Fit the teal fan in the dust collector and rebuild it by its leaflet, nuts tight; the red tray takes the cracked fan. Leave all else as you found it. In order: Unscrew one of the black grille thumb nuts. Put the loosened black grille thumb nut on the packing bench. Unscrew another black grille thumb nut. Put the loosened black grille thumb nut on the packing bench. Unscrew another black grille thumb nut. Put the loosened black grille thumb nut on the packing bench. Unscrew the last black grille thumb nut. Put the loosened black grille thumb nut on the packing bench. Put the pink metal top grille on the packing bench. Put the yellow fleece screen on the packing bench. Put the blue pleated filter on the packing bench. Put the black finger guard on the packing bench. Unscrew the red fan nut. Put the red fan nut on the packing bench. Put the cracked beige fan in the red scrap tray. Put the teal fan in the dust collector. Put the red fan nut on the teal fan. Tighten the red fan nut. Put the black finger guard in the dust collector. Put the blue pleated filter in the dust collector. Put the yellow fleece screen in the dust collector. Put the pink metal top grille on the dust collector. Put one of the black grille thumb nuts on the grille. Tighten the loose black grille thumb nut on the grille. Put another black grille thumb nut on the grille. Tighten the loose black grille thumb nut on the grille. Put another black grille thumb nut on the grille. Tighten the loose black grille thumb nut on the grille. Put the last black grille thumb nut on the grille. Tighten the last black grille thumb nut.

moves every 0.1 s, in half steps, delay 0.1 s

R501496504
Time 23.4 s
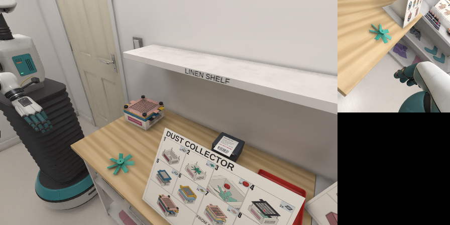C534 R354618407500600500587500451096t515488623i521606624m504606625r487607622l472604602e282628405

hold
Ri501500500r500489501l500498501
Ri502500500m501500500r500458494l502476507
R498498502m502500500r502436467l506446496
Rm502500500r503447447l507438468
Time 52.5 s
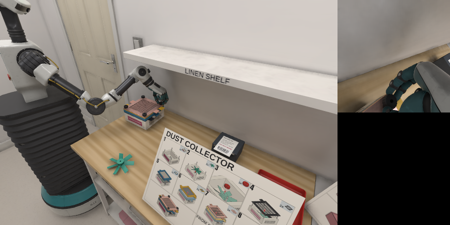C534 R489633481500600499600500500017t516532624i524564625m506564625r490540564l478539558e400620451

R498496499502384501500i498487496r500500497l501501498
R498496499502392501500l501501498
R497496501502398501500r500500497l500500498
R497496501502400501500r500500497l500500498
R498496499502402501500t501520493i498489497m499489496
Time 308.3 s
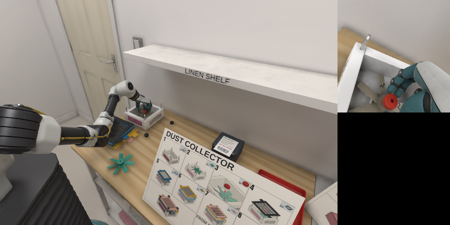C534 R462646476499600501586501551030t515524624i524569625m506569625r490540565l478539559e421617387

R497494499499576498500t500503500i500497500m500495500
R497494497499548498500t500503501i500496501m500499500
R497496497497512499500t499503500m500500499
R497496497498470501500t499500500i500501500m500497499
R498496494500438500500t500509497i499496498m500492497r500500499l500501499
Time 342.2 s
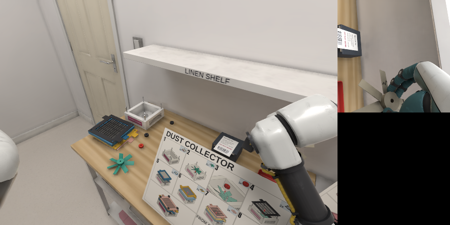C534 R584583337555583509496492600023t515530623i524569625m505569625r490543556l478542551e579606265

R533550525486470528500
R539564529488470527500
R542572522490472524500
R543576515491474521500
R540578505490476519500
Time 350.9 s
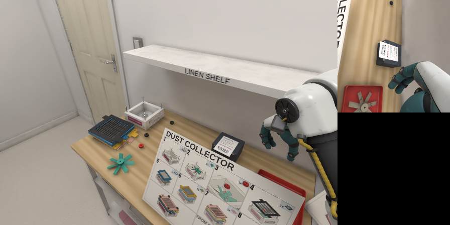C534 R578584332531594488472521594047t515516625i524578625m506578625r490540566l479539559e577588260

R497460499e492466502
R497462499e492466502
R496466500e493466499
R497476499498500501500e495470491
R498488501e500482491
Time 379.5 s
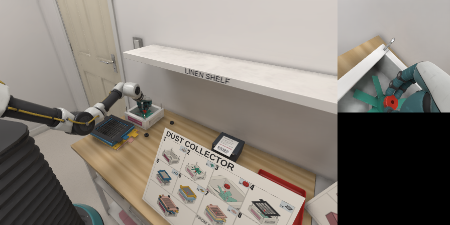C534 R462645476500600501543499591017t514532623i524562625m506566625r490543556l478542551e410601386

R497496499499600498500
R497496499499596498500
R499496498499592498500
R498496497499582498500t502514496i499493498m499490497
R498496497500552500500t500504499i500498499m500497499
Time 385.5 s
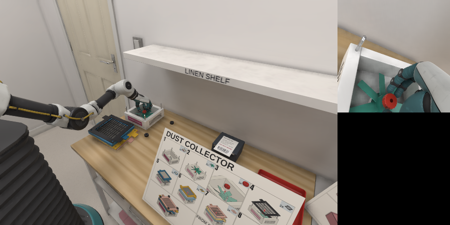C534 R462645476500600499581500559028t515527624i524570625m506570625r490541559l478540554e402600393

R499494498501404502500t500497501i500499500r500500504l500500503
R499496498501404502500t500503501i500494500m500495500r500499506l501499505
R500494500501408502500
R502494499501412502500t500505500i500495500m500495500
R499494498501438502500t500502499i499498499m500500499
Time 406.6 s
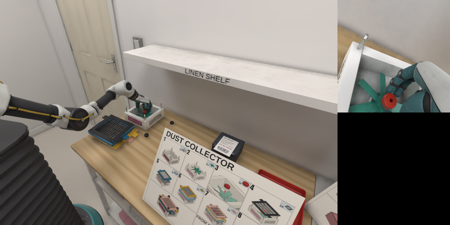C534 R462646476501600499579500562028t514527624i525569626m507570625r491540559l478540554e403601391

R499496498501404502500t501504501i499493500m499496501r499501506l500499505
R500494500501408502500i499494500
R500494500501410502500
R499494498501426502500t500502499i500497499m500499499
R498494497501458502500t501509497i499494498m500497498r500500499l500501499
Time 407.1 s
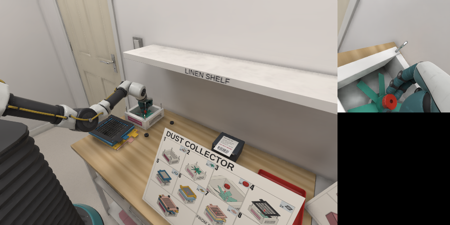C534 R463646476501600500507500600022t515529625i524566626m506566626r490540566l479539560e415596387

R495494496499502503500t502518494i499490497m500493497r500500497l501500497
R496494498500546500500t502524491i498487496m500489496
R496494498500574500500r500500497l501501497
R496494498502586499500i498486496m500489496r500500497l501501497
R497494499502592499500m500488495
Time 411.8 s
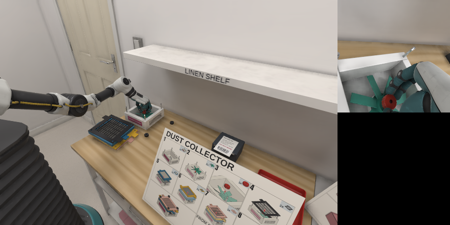C534 R462646476500600500600500510021t514529624i524566625m506565625r490542556l478541551e399591402

R498496494500416500500
R499496496500408500500t500497500r500499504l501500501
R499498498500402500500l501499505
R499496498500402500500r500499507l501499504
R501496497501404502500t501503501i500496501m500496501r500500508l501498508
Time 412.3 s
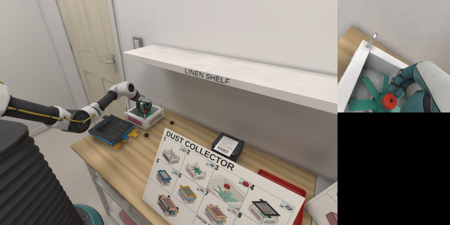C534 R462646476501600499567500575029t514525624i524570625m506569625r490540559l478541552e405602389

R501496497501408502500r500500506
R500494500501412502500i500495500m500496500
R499494498501428502500t500505500i499495500l500500501
R498494497501458502500t500505499i499495499m500497499r500500499
R495496496499500503500t501513496i499492498m499494498r500500497l500500498
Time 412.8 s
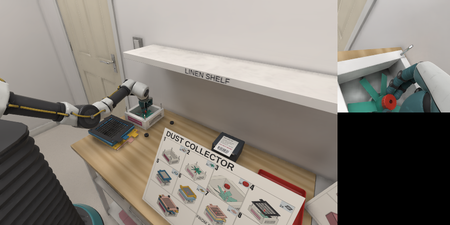C534 R463646476501600500495500600022t515528625i524566626m506565625r490540566l479539560e417594389

R496496498498544501500t502521492i498488495m499489495l501500497
R496496498500574500500t502523491i498487495m499489495r500500497
R496496498502588499500t503519494i498488496m500490496r500500497l501501497
R496494498502592499500t503517495i498489497m500490497r500500497
R497494499499596498500t504520493i498487496m500488496r500500497l500500498
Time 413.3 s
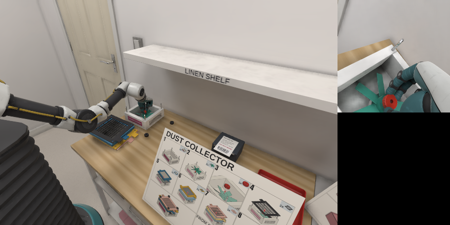C534 R462646476500600500532500595017t513532623i524564625m506564625r490540562l479539557e412600386

R497496499499600498500t505522492i498486496m500487495r500500497l500500498
R497496499499600498500t507522492l500500498
R496494498501594497500i497488496r500501497l500501498
R497494499499590498500t511520493i497489496l500501498
R497494499499574498500t512516495i497491497m499490496
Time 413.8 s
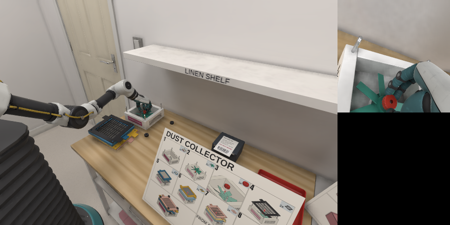C534 R462646476500600500592500539016t509532623i525562625m507564625r491540558l479540553e400598395

R496494498499542498500t513514496m498491497r499501499l500501499
R497494495500516500500t513514496i497494498l500501499
Rt512513496m499490496r499501499
Rr500502499
Rt510515495i498492497m500489495
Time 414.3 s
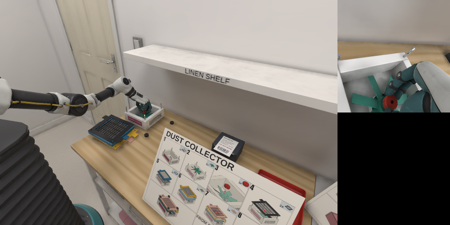C534 R462646477500600500600500506017t512531624i524562625m506565626r490542557l478541551e399590403

Rt510519494i498490497m499487495
Rt509517495i498491497m499489496
Rt503506499i499497500m500496499
R498494497500502500500t500499500i500501500m500501500r500499500
Rt500497500i500503500m500503500
R498496497500496500500t501495500i500505500m500505500
R498496497500472500500t502494500i499507500m500505500r500498503l501498502
R498498497500444500500m500503500r500498506l500498505
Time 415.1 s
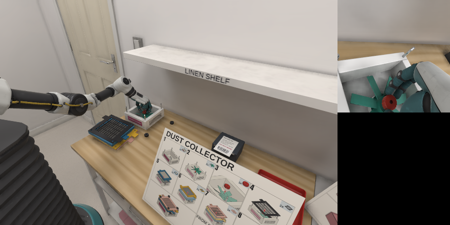C534 R462646476500600500600500506024t512528624i525566626m507568626r490542556l478541551e399590403

R497498495500426500500t502498501i499503500r500500505l501498505
R499496496500416500500m500499500r500500503l500499503
R501494497500408500500i500499500r500500502l500500502
R499494498500404500500t501506500i500494500m500494500r500499505l500500504
R499496498500404500500t500507500
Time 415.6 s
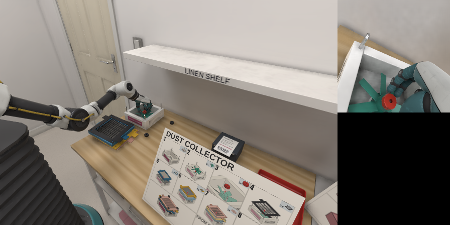C534 R462646476501600499576500565031t515524625i524571626m507570626r490541562l478539556e403601390

R499496498501404502500i500494500m500494500
R499494498501428502500t500503499i500498499m500498499
R496494498501464502500t501510497i499494498m499495498r500501498l500500498
R496496498501510502500t502519493i498490497m499492496r500500497l501500497
R494494499501556502500t502522491i498488496m499490495
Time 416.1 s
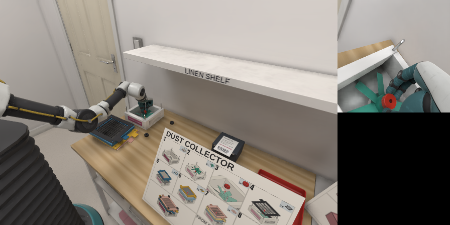C534 R463646476501600500521500598021t515530625i524566626m507565626r490540566l479539560e414599386

R494494499500584500500t502523491i498486496m500488495r500500497l501501497
R496494501502594499500r500500497
R498494501501598497500t508521493l500500498
R497494499499598498500t511521493m499487495r500500497l500500498
R497494499499592498500t514521493l500500498
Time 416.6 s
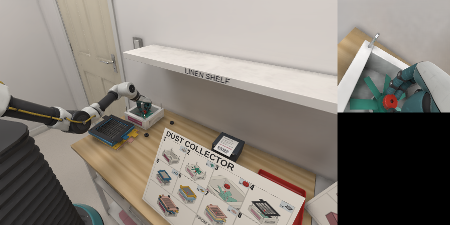C534 R462646476500600500576500564015t507533623i524563625m507564625r490540561l479540555e403601390

R497494499499588498500t516520493i498490497r500500497l500501498
R498492497499570498500t517519494i497491497m500488495r500501497l500501498
R496492498502538499500t517518494i497491497m500491496l500501498
R496494501500514500500t517516495i497492497m500493497
Rt516514496m499494498r499501499l500501499
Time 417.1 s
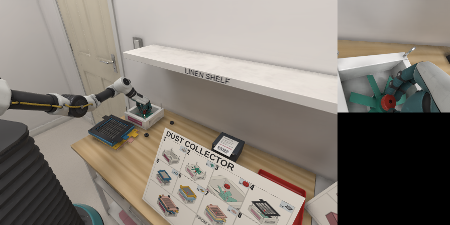C534 R462646476500600500600500507014t507533623i524563625m506562624r491541557l479541552e399591403

Rm500495498
Ri498490497m500497499r499501499
Rt514515495r500502499
Rt511511497i499492498m500499500r500501500
Rt504504499i500497499
Rt500499500i500501500m500501500r500499500
Rt500497500i500503500m500503500r500499500
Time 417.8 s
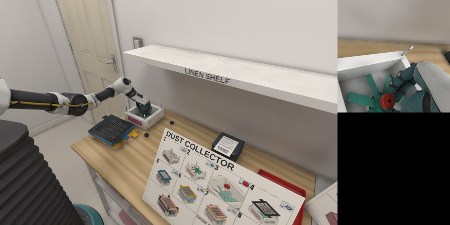C534 R462646475500600499600500505014t509533623i524565625m506560624r490543556l478542551e399590404

Rt502497500
Rt502498500
Rt502495500i500503500m500504500r500500501l500499501
Rt503495501i500501500m501506501r500499504l501498503
Rt504496501i500501500m501506501l501498506
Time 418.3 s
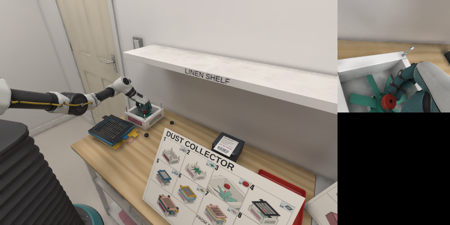C534 R462646476500600500600500505022t509529623i524568625m506564624r490542556l478541551e399589404

Rt504498501m501505501r500499507l500500504
Rt503496501i500503500m500504500l500500503
Rr500500504l500500502
Rr500500502
Rr500500502l500500502
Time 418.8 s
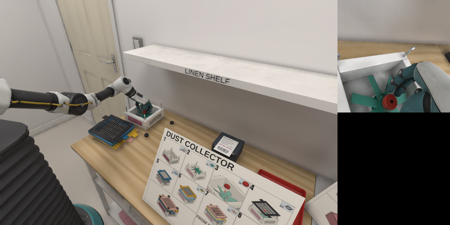C534 R462646476500600500600500505034t514523624i524571625m506572625r490540564l478540557e399589404

R498492497i500501500
R498470497
R497446499t501498500i500501500m500501500l501499501
R497426499i500501500
R496422498i500501500m500502500
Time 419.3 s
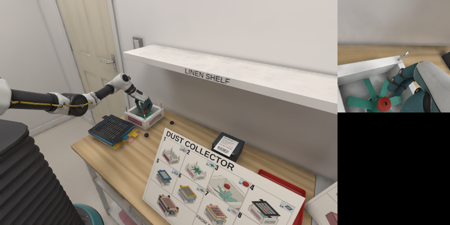C534 R462639476500600500600500505037t515521625i524573625m506573625r490540566l479539559e399590403

R495430493499496498500t500499500
R494442492496490498500
R489458481488480496500
R484470470481468494500
R479476459477458491500
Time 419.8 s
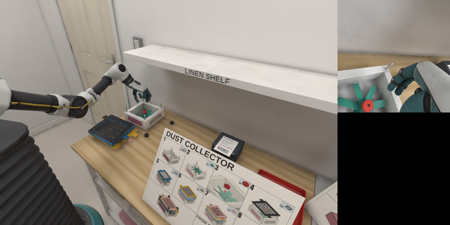C534 R461625474503600495599498515039t515520625i524574625m506574625r490540566l479539560e399591402

R476474454473450492500
R473472446469442490500
R469470441466436489500
R470470438463434489500
R471470440466438489500
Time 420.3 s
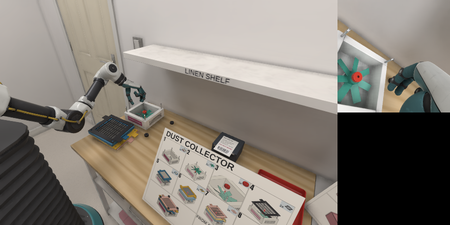C534 R455619460520595474579500561039t515520625i524574625m506574625r490540566l479539560e396603392

R475474449472448490500
R481480462478460493500
R488488479486478497500
hold
hold
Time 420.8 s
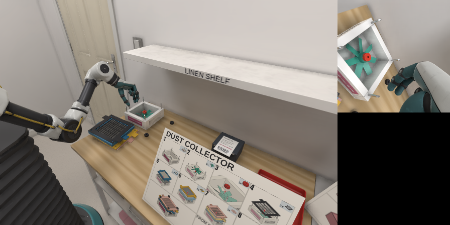C534 R452614450536587467554510584039t515520625i524574625m506574625r490540566l479539560e395609384

R497496499500500500500
hold
hold
B501504498
B503516492
B507531485
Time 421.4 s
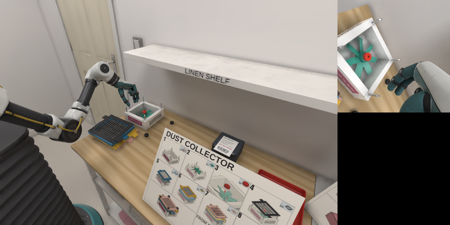C534 R452614450536587466554510584039t515520625i524574625m506574625r490540566l479539560e394609384

B511544478
B512550475
B512551475
B510543479
B507529486
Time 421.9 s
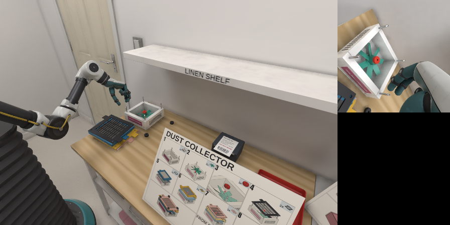C534 R437613451534587464560510579039t515520625i524574625m506574625r490540566l479539560e376609390

B504513493
B506509494
B515517488
B525530481
B531539477
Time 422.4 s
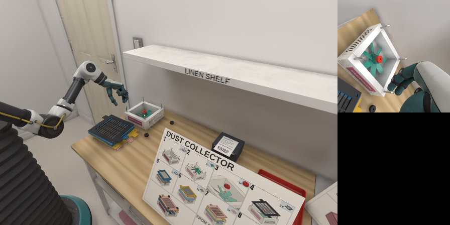C534 R436614451531588463563510577039t515520625i524574625m506574625r490540566l479539560e370609394

B533541476
B529536478
B522527483
B511513491
B507507494
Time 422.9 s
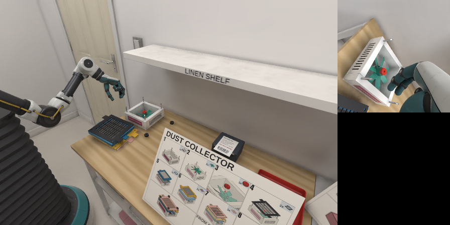C534 R427614464529587460569510572039t515520625i524574625m506574625r490540566l479539560e360609409

B513512490
B525522482
B533530477
B537533476
B534532477
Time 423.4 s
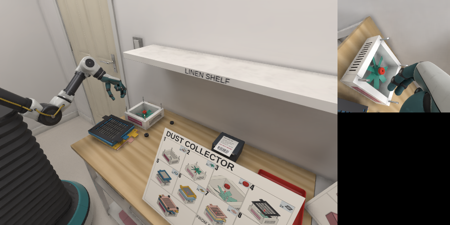C534 R429614464527587460572509569039t515520625i524574625m506574625r490540566l479539560e356609419

B527525481
B515514489
B508507494
R502496488 B511511491
B521523483
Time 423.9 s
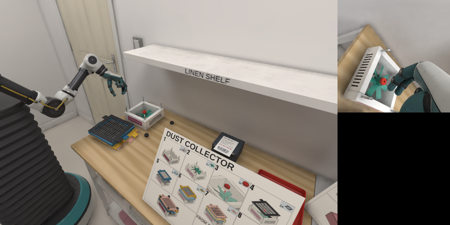C534 R427614476524587457576510564039t515520625i524574625m506574625r490540566l479539560e354609429

B531533476
B535537474
B533536476
B526528481
B514516488
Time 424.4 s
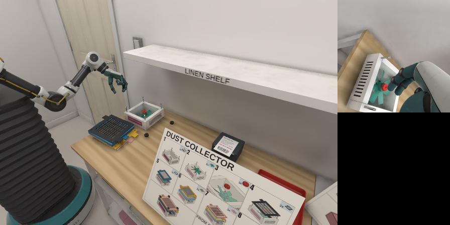C534 R425614486521587455581510558039t515520625i524574625m506574625r490540566l479539560e349609445

B507508493
B510514490
B518526482
B526537475
B529541474
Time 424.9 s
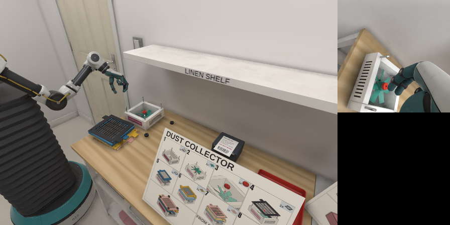C534 R426614486518588455584510554039t515520625i524574625m506574625r490540566l479539560e346609453

B527538476
B519528482
B509514490
B505510493
B509518489
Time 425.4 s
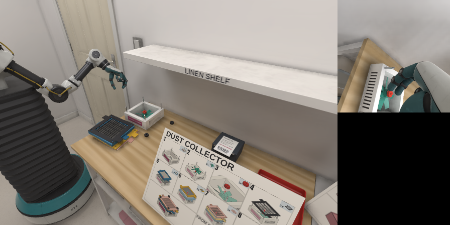C534 R422614498515587453588510547039t515520625i524574625m506574625r490540566l479539560e341609466

B516533481
B521542476
B522545474
B520540477
B513527485
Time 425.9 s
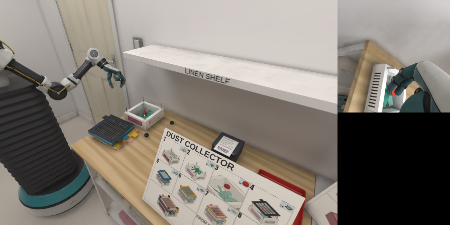C534 R417614504512587452591510541039t515520625i524574625m506574625r490540566l479539560e334609480

B506511493
hold
hold
hold
hold
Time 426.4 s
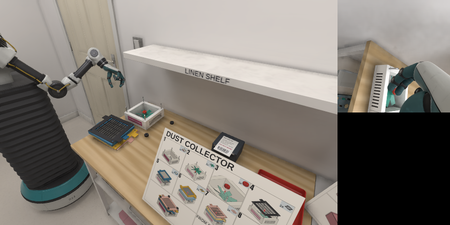C534 R416614504511587452592510539039t515520625i524574625m506574625r490540566l479539560e332609483

hold
hold
hold
hold
hold
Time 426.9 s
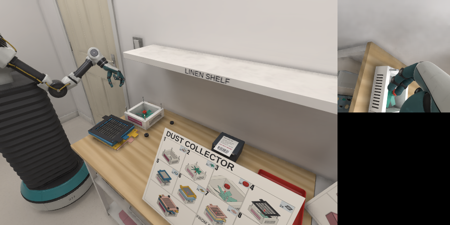C534 R416614506511587452592510539039t515520625i524574625m506574625r490540566l479539560e332609484

hold
R497502503
R497518501e501520498
R496536499e503540497
R496550499e503554497
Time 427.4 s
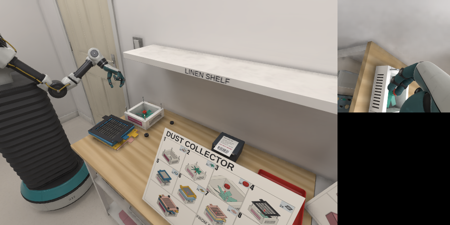C534 R416615506511587452592510539039t515520625i524574625m506574625r490540566l479539560e332610483

R500540500e506550500
R499524502e509542504
Re507524503
R496496500
hold
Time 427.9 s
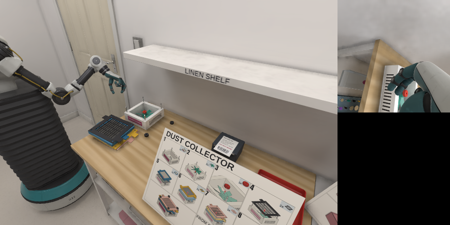C534 R416626506511587452592510539039t515520625i524574625m506574625r490540566l479539560e333622484

hold
hold
hold
R488510482488486504500t500504499i500499500m500499500
R476522463476470506500t500509498i499496499m500497499r500500498l500500499
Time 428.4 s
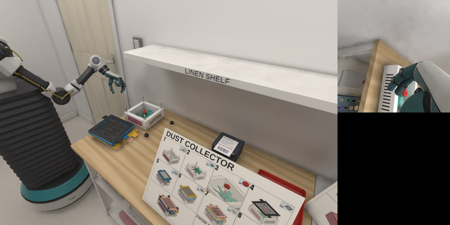C534 R416625506511587452592510539039t515520625i524574625m506574625r490540566l479539560e333621484

R466530450463454507500t500504500i500498500m500499500r500500499l500501500
R465528452456444509500t501509498i499495499m500496499r500500498l500501498
R464528454451438509500t500499500i500500501m500500501r500500501l500500501
R467526457451436509500t500508498i500496499m500496499r500500499l500500499
R468524460451436509500t499498501i500501500m500500501r500500501l500499501
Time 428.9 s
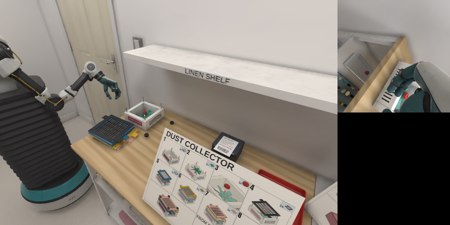C534 R410632494529570435569532565027t516529623i523569625m506571624r490540565l479540558e324628473

R468520460450438506500t500507499i500496499m500496499r500500498l500500498
R469518458448438506500t500497501i500500501m500500501r500500501l500500501
R472518457448440507500t501506499i500496500m500496499r500500499l500500499
R472518457447440509500t500498501i500501500m500500501r500500502l500500501
R470520456447440509500t500507499i500497499m500496499r500500499l501500499
